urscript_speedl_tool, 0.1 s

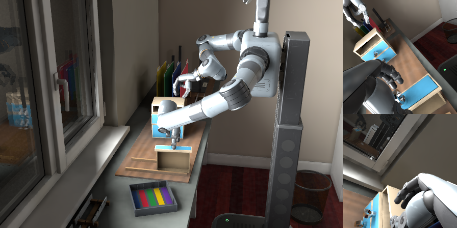R 50 691 1990, -22 97 12, -83 -25 49, 24, tips 17 26 123, 25 67 125, 6 67 124, -13 40 66. L 20 814 1682, 3 100 -1, -11 -1 -99, 55, tips 17 -11 124, 27 -83 124, 6 -82 125, -13 -41 66. Base. Camera 967, 0 37 93, 100 -1 0

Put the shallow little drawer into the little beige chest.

speedl(in_tool([0.000, 0.000, 0.000, 0.00, 0.00, 0.00]), a=5) # right
rq_move(190) # right
set_thumb([0.000, 0.000, 0.000]) # right
set_index([0.000, 0.000, 0.000]) # right
set_middle([0.000, 0.000, 0.000]) # right
set_ring([0.000, 0.000, 0.000]) # right
speedl(in_tool([0.000, 0.008, 0.053, 0.00, 0.00, 0.00]), a=5) # left
rq_move(111) # left
set_thumb([0.000, 0.000, 0.000]) # left
set_index([0.000, 0.000, 0.000]) # left
set_middle([0.000, 0.000, 0.000]) # left
set_ring([0.000, 0.000, 0.000]) # left
set_base([0.000, 0.000, 0.00])
